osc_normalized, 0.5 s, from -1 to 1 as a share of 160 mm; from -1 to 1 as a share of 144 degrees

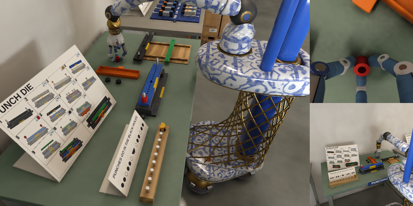R 662 -33 841, 1 0 -100, 100 -1 1, 23, tips 0 -19 147, 19 11 147, -16 9 147. Base. Camera 227 1063 1530, 15 -73 -66, -98 -20 0

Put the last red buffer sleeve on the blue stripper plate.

[-0.134, 0.056, 0.198, 0.000, 0.000, 0.000, 0.93, 0.000, 0.034, -0.013, -0.040, -0.026, -0.020, 0.044, -0.026, -0.025, 0.000, 0.000, 0.000]
